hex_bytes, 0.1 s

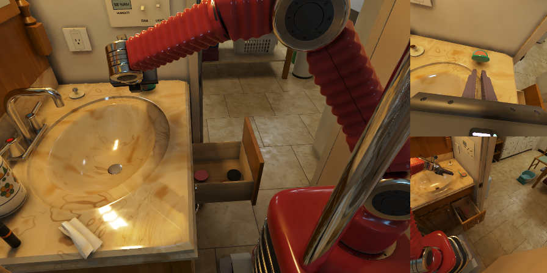R -219 418 772, -10 64 76, 99 -1 14, 13. Camera 1440, 0 64 77, 100 1 0

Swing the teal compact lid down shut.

848804883800800800E62
